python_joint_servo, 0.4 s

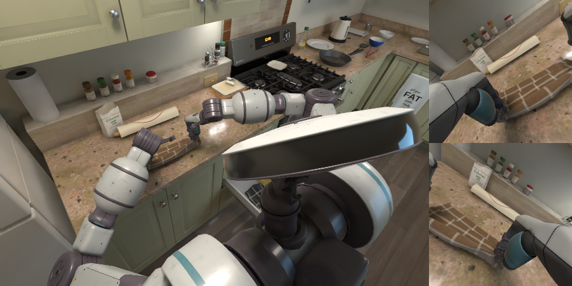R joints 99 57 -87 117 49 -70 66, 703 -205 1008, -1 0 -100, 100 1 -1, 0, tips 22 46 154, 31 61 155, 7 59 154. L joints 68 29 -50 115 27 -98 55, 700 50 1004, 0 0 -100, -100 0 0, 0, tips 18 -49 153, 30 -60 154, 6 -62 155. Torso joints 503. Base. Camera 6 254 1796, 54 -46 -71, -62 -79 4
right.servo_j([1.730, 0.989, -1.525, 2.034, 0.853, -1.220, 1.159])
right.gripper.move(0.000)
right.move_thumb(0.022, 0.046, 0.154)
right.move_index(0.031, 0.061, 0.155)
right.move_middle(0.007, 0.059, 0.154)
left.servo_j([1.186, 0.515, -0.872, 2.001, 0.478, -1.703, 0.960])
left.gripper.move(0.000)
left.move_thumb(0.018, -0.049, 0.153)
left.move_index(0.030, -0.060, 0.154)
left.move_middle(0.006, -0.062, 0.155)
torso.move(0.503)
base.move(0.000, 0.000, 0.000)

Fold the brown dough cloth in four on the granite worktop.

right.servo_j([1.678, 1.016, -1.537, 2.093, 0.787, -1.216, 1.210])
right.move_thumb(0.026, 0.084, 0.137)
right.move_index(0.028, 0.037, 0.143)
right.move_middle(0.007, 0.050, 0.148)
left.servo_j([1.125, 0.538, -0.888, 2.055, 0.439, -1.693, 0.989])
left.move_thumb(0.026, -0.086, 0.136)
left.move_index(0.028, -0.038, 0.143)
left.move_middle(0.007, -0.050, 0.148)
